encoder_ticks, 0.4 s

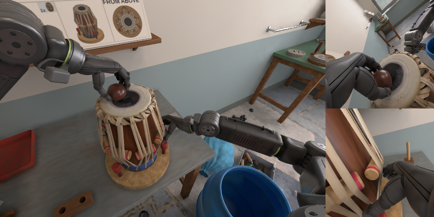R joints 36 59 -53 120 68 -29 61, 465 -84 848, -11 81 -57, 99 14 1, 81, tips 13 -11 103, 18 89 104, 3 90 105, -10 90 102, -24 88 85. L joints 84 34 -51 114 86 -82 18, 452 25 1072, 7 -12 -99, -50 86 -14, 41, tips 13 -12 104, 18 -65 105, 3 -68 105, -10 -63 102, -23 -69 92. Torso joints 614. Base. Head -14 43. Camera 132 -20 1290, 71 -18 -68, -24 -97 0
2462,2722,1441,3419,2825,1718,2740,81,13,-11,103,18,89,104,3,90,105,-10,90,102,-24,88,85,3004,2439,1470,3344,3024,1116,2248,41,13,-12,104,18,-65,105,3,-68,105,-10,-63,102,-23,-69,92,614,0,0,2048,1888,2536

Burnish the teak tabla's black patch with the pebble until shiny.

2463,2722,1441,3418,2828,1718,2738,81,13,-11,103,18,89,104,3,89,106,-10,90,102,-24,88,86,3007,2410,1455,3318,3005,1122,2248,26,14,-46,94,16,-48,101,4,-57,103,-10,-58,101,-23,-69,92,614,0,0,2048,1888,2535
